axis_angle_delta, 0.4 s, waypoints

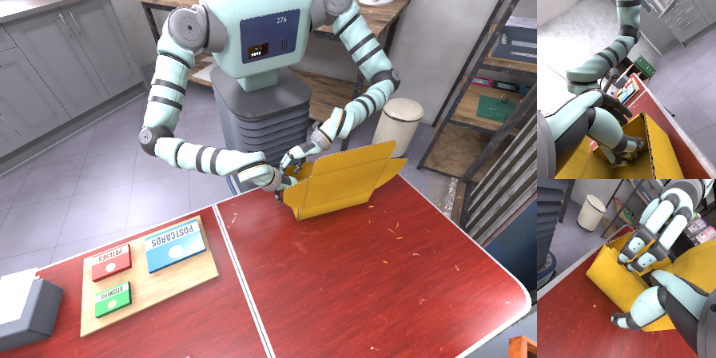R 464 -115 21, 0 0 -100, 15 99 0, 29, tips 13 19 104, 17 60 105, 4 60 105. L 414 -82 74, 3 -38 -92, -7 92 -38, 35, tips 13 -13 105, 18 -62 105, 3 -59 106. Base. Camera 875 -333 636, -62 24 -75, 41 91 -5

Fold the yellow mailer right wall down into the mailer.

right position: 0.0 0.1 0.2; gripper: 2.5; thumb: 0.0 0.5 0.0; index: 0.0 0.1 0.0; middle: 0.0 0.1 0.0
left position: 0.1 0.5 -0.5; rotation: 0.94 0.27 0.20 0.4; gripper: 3.7; thumb: 0.0 0.0 0.0; index: 0.0 -0.4 0.1; middle: 0.0 -0.2 -0.1
base: 0.0 0.0 0.0
